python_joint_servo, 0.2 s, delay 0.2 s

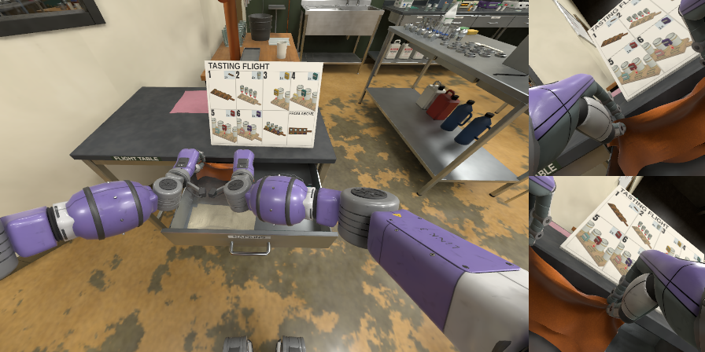R joints 78 5 -92 73 -23 -71 100, 618 77 855, 62 -1 -79, 79 -2 62, 0, tips 15 34 124, 21 46 124, 4 45 124, -13 47 122. L joints 74 52 -85 93 -32 -43 111, 621 237 855, 62 -1 -79, -79 1 -62, 0, tips 16 -41 123, 21 -57 124, 3 -47 125, -13 -48 122. Torso joints 449. Base. Head 0 50. Camera 156 0 1330, 64 0 -77, 0 -100 0
right.servo_j([1.356, 0.087, -1.599, 1.276, -0.396, -1.246, 1.747])
right.gripper.move(0.000)
right.move_thumb(0.015, 0.034, 0.124)
right.move_index(0.021, 0.046, 0.124)
right.move_middle(0.004, 0.045, 0.124)
right.move_ring(-0.013, 0.047, 0.122)
left.servo_j([1.283, 0.912, -1.487, 1.625, -0.567, -0.755, 1.939])
left.gripper.move(0.000)
left.move_thumb(0.016, -0.041, 0.123)
left.move_index(0.021, -0.057, 0.124)
left.move_middle(0.003, -0.047, 0.125)
left.move_ring(-0.013, -0.048, 0.122)
torso.move(0.449)
base.move(0.000, 0.000, 0.000)
head.move(-0.001, 0.871)

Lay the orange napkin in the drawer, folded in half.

right.servo_j([1.336, 0.096, -1.603, 1.307, -0.413, -1.272, 1.748])
right.move_thumb(0.016, 0.044, 0.121)
right.move_index(0.020, 0.040, 0.122)
right.move_middle(0.004, 0.043, 0.123)
left.servo_j([1.256, 0.926, -1.482, 1.651, -0.592, -0.772, 1.952])
left.move_thumb(0.016, -0.046, 0.121)
left.move_index(0.021, -0.054, 0.124)
left.move_middle(0.004, -0.044, 0.124)
